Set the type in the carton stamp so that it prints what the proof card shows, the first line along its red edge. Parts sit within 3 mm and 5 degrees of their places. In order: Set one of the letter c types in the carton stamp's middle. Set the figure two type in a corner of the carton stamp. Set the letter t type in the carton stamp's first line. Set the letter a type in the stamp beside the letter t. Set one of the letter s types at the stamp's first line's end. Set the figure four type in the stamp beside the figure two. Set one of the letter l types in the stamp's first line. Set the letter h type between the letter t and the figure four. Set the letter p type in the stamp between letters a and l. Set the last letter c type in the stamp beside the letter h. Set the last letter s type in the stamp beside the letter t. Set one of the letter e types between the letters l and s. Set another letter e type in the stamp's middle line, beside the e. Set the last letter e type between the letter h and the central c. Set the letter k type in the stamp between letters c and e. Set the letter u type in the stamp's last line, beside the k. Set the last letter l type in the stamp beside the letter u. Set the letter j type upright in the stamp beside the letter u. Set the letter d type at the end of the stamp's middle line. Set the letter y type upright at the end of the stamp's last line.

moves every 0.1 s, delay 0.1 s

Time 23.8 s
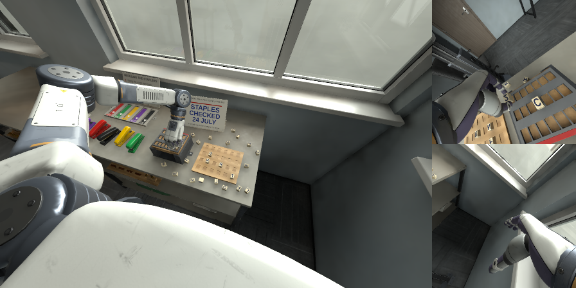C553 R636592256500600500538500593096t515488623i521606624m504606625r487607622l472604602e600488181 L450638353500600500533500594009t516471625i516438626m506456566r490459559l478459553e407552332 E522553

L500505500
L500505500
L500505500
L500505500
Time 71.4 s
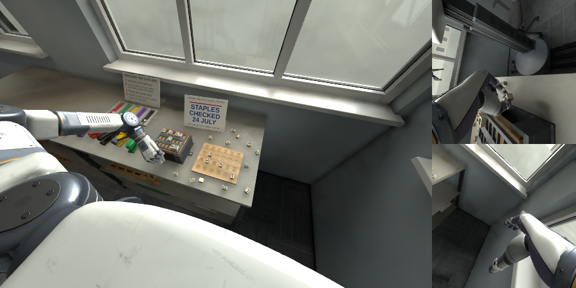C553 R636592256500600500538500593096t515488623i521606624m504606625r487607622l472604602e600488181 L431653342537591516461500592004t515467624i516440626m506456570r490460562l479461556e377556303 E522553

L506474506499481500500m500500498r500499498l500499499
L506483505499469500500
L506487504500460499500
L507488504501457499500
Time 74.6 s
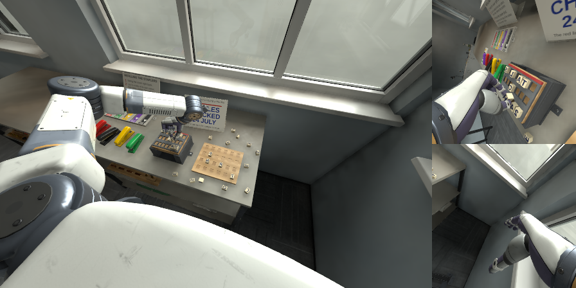C553 R636592256500600500538500593096t515488623i521606624m504606625r487607622l472604602e600488181 L448634363477592467582500443004t515467625i516440626m507456567r490459559l479460554e409558333 E522553

L502508504500483500500e513497506
Le506498503
hold
L500500500
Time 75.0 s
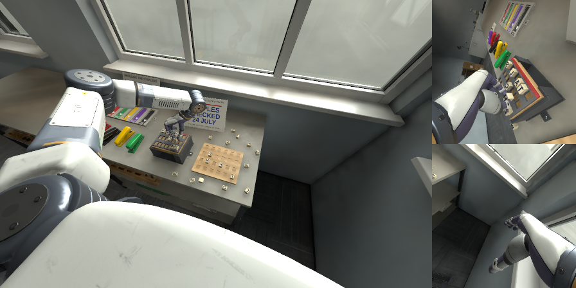C553 R636592256500600500538500593096t515488623i521606624m504606625r487607622l472604602e600488181 L449637365487591462595500469004t515467625i516440626m507456567r490459559l479460554e416556337 E522553

L500501500500500500500
hold
L500501500
L499505500500499500500
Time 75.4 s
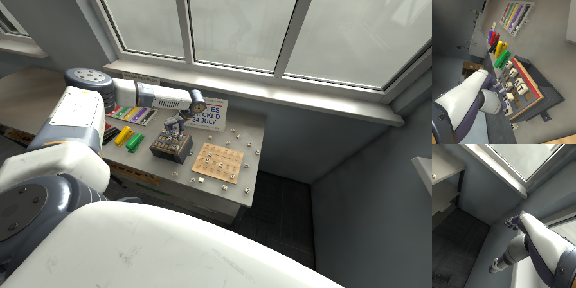C553 R636592257500600500538500593096t515488623i521606624m504606625r487607622l472604602e599488181 L449637365487591462595500469004t515467625i516440626m507456567r490459559l479460554e416556337 E522553

L499509500500498500500
L500509500500498500500
L500507501
L500505500
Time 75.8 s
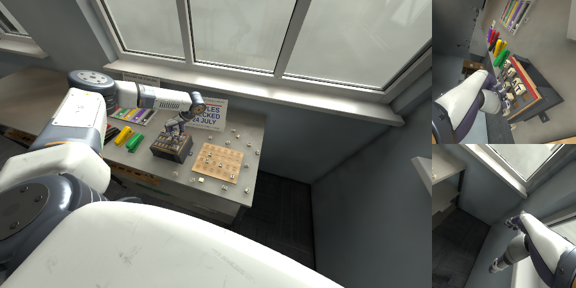C553 R636592257500600500538500593096t515488623i521606624m504606625r487607622l472604602e600488181 L449639365488591461596500471004t515467625i516440626m507456567r490459559l479460554e417558337 E522553

L500504500
L500504500
L500505500
hold
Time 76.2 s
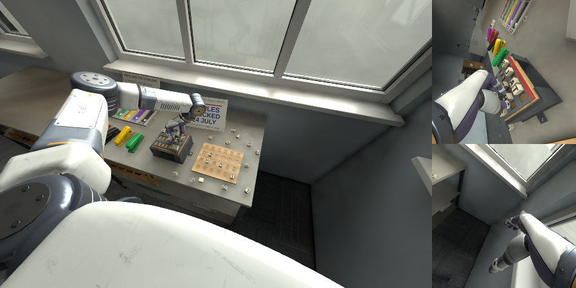C553 R636592257500600500538500593096t515488623i521606624m504606625r487607622l472604602e600488181 L449641365488591461596500471004t515467625i516440626m507456567r490459559l479460554e417559337 E522553

hold
Lt501493498i501506498m500500499l500500499
Lt500497499i500503499
L500500500t500501500i500499500m500500501l500500501
Lt500503500i500498500m500500501l500500501
Lt500504500i499496500
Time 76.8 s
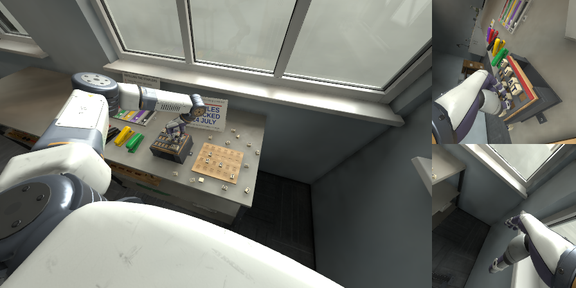C553 R636592256500600500538500593096t515488623i521606624m504606625r487607622l472604602e600488181 L449642365488591461596500471006t515468625i515439626m507456567r490459559l478460554e418559337 E522553

Lt500505500i499494500m500500502r500500502l500500501
Lt500503500i499496500m500501503r500502503l501501503
Li500498500m500501504r500502503l501501504
Lm500501503r500501503l501501503
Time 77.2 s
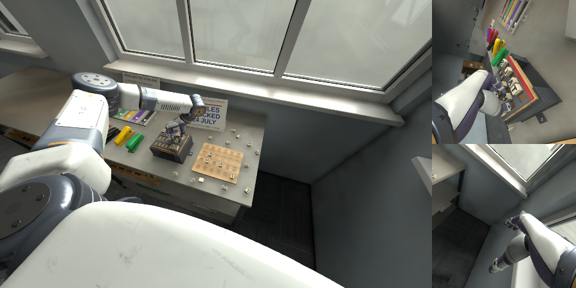C553 R636592257500600500538500593096t515488623i521606624m504606625r487607622l472604602e600488181 L449642365488591461596500471013t515473625i515434626m507457570r490460562l479460556e418559337 E522553

Lm500500502l500500502
Lm500500502r500500502
L501499500t500499500l500500501
L502499500m499499502r500499502
L502491499
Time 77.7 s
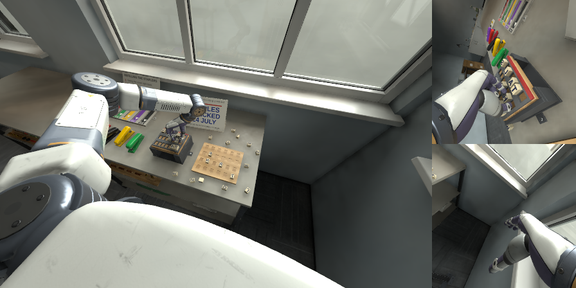C553 R636592256500600500538500593096t515488623i521606624m504606625r487607622l472604602e600488181 L449642365488591461596500471012t515472625i515434626m507457573r490461565l479461559e418559337 E522553

L502480499500501500500
L514471499502506499500e501478502
L532468498503512499500e515474507
L552476497505517498500e529482511
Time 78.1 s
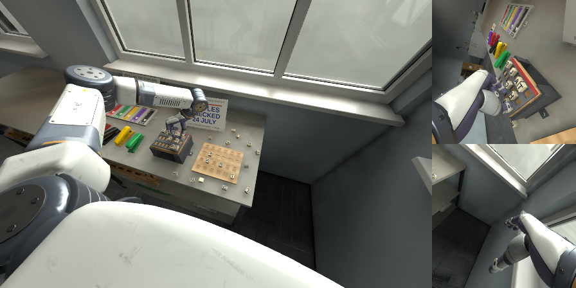C553 R636591256500600500538500593096t515488623i521606624m504606625r487607622l472604602e600488181 L453633365487592464594500465012t515472625i515434626m506456574r490460566l479461560e417554337 E522553

L564491496505520498500e540493513
L569506495506523497500e546501512
L570513495506525495500e547506508
Re500501499 L568515495506526494500e544508506
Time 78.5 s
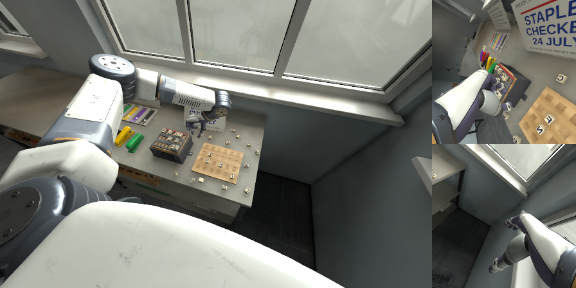C553 R636592256500600500538500593096t515488623i521606624m504606625r487607622l472604602e599488181 L479631364481595476579500439012t515472625i515434626m506456574r490460566l479461560e432550342 E522553

L567515495506527493500e543508503
L568516495506528493500e541507501
Re501500500 L568517496505528492500e537513498
L567516497504527492500
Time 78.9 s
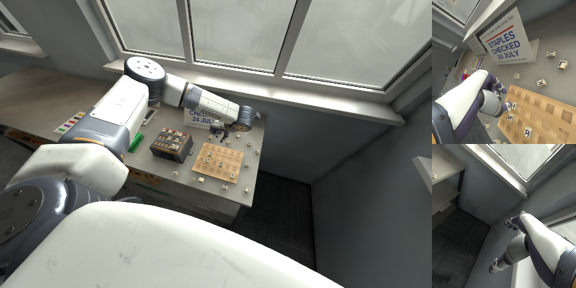C553 R636590256500600500538500593096t515488623i521606624m504606625r487607622l472604602e599487181 L507636362483598491550500414012t515472625i515434626m506456574r490460566l479461560e451552343 E522553

L567516497503526491500
L566519497502525491500
L566518497502524492500e534515491
L561518497501520493500e533513490
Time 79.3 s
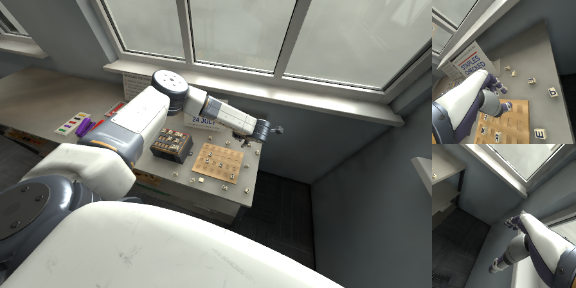C553 R636592256500600500538500593096t515488623i521606624m504606625r487607622l472604602e600488181 L532644361491600498520500402012t515472625i515434626m506456574r490460566l479461560e465560341 E522553

L553517498501516494500e530513489
L538518500501511495500
L521517501500506497500
L508514501
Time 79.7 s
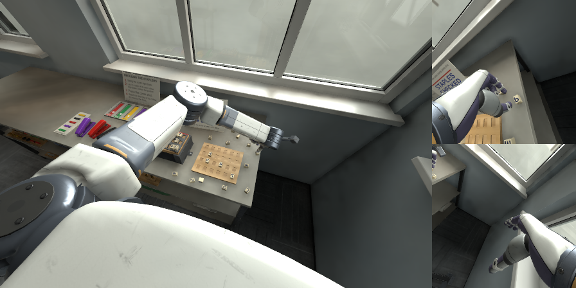C553 R636592257500600500538500593096t515488623i521606624m504606625r487607622l472604602e599488181 L555652360499600500495500400012t515472625i515434626m506456574r490460566l479461560e478566337 E522553

hold
hold
hold
hold
hold
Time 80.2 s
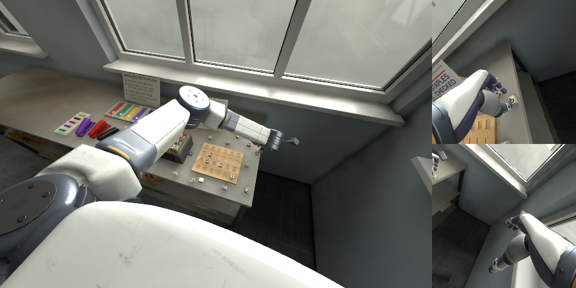C553 R636592257500600500538500593096t515488623i521606624m504606625r487607622l472604602e599488181 L556654360500600500494500400012t515472625i515434626m506456574r490460566l479461560e480568335 E522553

L499506500t501503500i500498500
L499511500
L500516500t500503500
L500516501
L500515500
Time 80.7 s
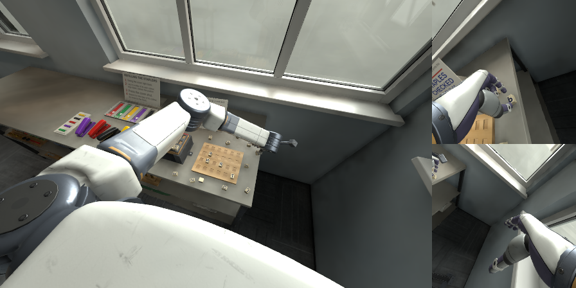C553 R636592257500600500538500593096t515488623i521606624m504606625r487607622l472604602e600488181 L556658360500600500494500400016t515475625i515432626m506456575r490460566l479461560e480571335 E522553

L500511500
hold
hold
hold
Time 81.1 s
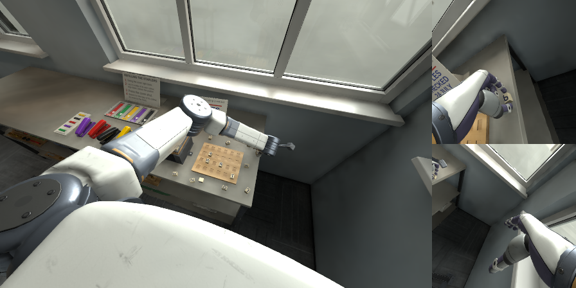C553 R636592256500600500538500593096t515488623i521606624m504606625r487607622l472604602e600488181 L556663360500600500494500400016t515475625i515432626m506456575r490460566l479461560e481574333 E522553

hold
Lt500493500i500507500
hold
Lt500493500i500508500
Lt500497499i500504499
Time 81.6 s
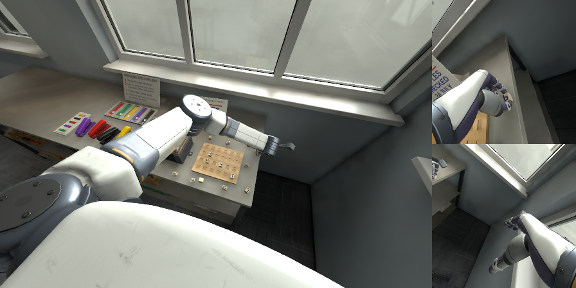C553 R636592256500600500538500593096t515488623i521606624m504606625r487607622l472604602e600488181 L556662360500600500494500400010t515471625i515436626m506456575r490460566l479461560e481574333 E522553

Lt500493498i501508498m500500498r500500499l500500499
Li501508497m500500497r500500497l501500497
L500499500t501492498i501507498m500500497
L500489500500503500500t501493498m500500497r500500497l501500497e497488504
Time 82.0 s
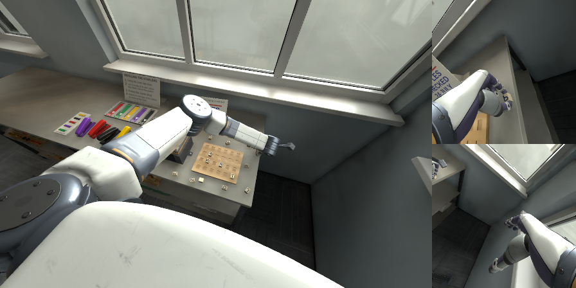C553 R636592256500600500538500593096t515488623i521606624m504606625r487607622l472604602e600488181 L556662360500600500494500400009t515471625i515438626m506456572r490460564l479461558e481574333 E522553

L499475500500508500500m500500497r500500497e489477510
L496457501500518500500e476465517
L492445501500528500500m500500497r499499498l500499498e463457520
L485437503500537500500e451449519
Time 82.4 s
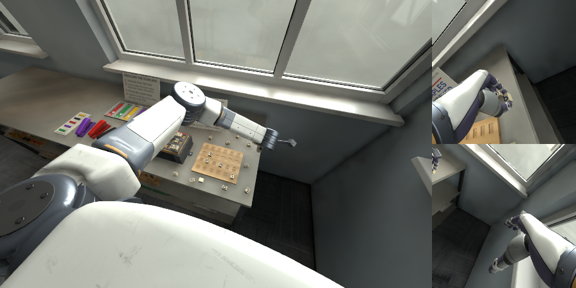C553 R636592256500600500538500593096t515488623i521606624m504606625r487607622l472604602e599488181 L555650360500600500477500403009t515471625i515438626m506456569r491460561l479461555e476566337 E522553

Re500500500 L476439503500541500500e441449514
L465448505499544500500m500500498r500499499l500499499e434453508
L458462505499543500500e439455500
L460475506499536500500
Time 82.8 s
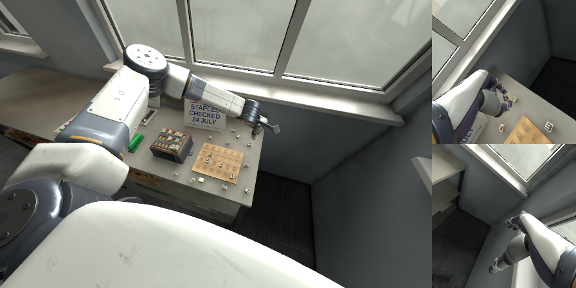C553 R636592257500600500538500593096t515488623i521606624m504606625r487607622l472604602e600489181 L544628362499600500427500432009t515471625i515438626m506455567r490459559l479459554e454546343 E522553

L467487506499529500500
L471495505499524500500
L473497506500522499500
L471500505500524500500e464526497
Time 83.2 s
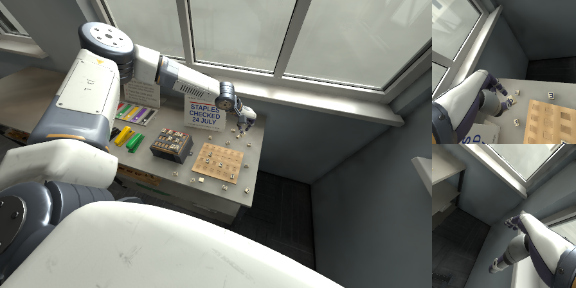C553 R636592257500600500538500593096t515488623i521606624m504606625r487607622l472604602e600489181 L530622364499600500406500466003t515466624i516442625m506455566r490459559l478459553e438536341 E522553

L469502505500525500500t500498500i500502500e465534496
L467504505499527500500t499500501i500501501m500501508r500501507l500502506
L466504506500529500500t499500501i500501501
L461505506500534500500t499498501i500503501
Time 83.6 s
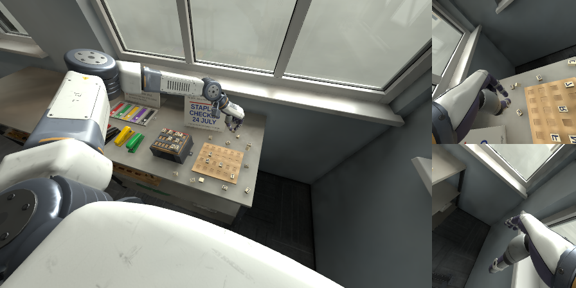C553 R636592256500600500538500593096t515488623i521606624m504606625r487607622l472604602e600489180 L518623366500600500400500501000t515464624i516445625m506457570r490460563l478461557e424547339 E522553

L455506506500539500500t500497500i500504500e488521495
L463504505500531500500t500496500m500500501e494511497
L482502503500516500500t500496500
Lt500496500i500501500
